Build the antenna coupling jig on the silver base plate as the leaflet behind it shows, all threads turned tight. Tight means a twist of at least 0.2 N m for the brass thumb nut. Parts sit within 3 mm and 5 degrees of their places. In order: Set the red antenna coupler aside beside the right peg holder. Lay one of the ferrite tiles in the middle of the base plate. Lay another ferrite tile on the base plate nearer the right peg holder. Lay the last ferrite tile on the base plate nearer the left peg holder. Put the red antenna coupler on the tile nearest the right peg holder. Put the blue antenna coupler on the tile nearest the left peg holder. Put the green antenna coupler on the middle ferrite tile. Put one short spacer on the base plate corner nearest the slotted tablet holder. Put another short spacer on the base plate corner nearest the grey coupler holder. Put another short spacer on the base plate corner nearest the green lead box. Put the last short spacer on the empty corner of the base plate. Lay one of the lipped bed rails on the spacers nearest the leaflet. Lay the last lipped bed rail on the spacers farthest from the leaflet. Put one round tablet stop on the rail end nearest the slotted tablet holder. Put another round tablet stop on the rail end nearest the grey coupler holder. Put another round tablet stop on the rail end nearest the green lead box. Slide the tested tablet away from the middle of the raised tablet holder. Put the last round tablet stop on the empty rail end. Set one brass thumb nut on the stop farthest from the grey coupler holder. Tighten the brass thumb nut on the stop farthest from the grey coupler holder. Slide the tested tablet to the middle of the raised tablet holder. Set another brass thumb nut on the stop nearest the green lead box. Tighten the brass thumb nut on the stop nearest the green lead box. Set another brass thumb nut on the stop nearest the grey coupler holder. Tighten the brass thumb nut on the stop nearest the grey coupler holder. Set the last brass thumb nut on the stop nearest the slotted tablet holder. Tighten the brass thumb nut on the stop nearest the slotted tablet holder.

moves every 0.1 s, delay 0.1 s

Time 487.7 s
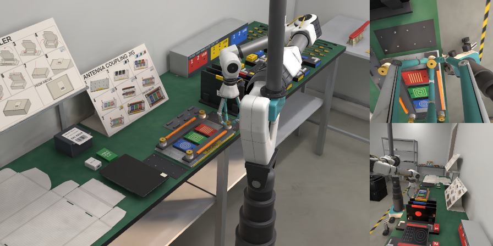C534 R547832749500600500519500402019t500484698i515507699m487509699e628729769

R500498498501515500500t500528489i463483482m534477482
R501498498500516500500i462485482m533476482
R501498498500516500500i461486482m532474482
R501498498500516500500
R501498497500515500500t500527489i460489481m531472481
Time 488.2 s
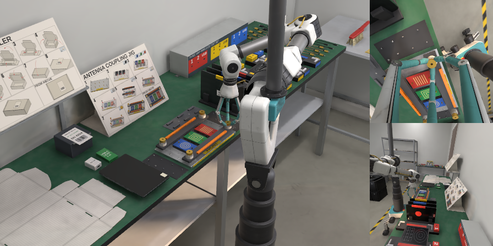C534 R547832749500600500497500400018t500485698i516504699m489511699e628729769

R500498497500515500500
R500498497500516500500i459492482m530470481
R500498498500516500500
R500498498500516500500i458494482m529469481
R500498498500516500500m529468481
